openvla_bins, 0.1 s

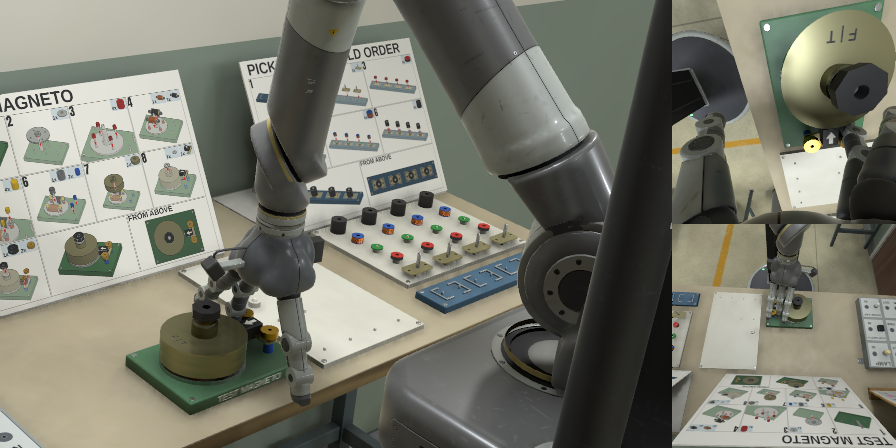R -91 161 1436, -13 89 43, -53 -43 73, 152, tips 0 -93 176, 30 125 157, 0 89 179, -30 124 157. Camera 778, 11 -91 -40

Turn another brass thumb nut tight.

128 126 131 128 128 128 255 128 128 128 128 128 128 128 129 128 128 128 128
